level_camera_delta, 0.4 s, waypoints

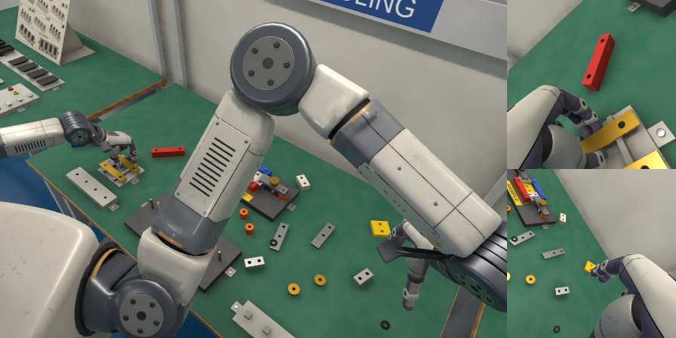R 268 508 291, 0 100 0, 13 0 99, 96, tips 15 -12 123, 23 106 124, 6 106 125, -10 40 66, -21 39 60. L -390 805 831, 0 100 0, -62 0 -78, 20, tips 15 -29 124, 24 -63 125, 7 -63 125, -10 -40 66, -22 -39 59. Base. Camera 832, 3 70 71, 100 -4 0

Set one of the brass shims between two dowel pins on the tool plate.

R500500500t500500500i500500500m500500500r500500501l500500500 L513474488500500500484t501489497i499503498m500504498r500500497l501500497 B500500500
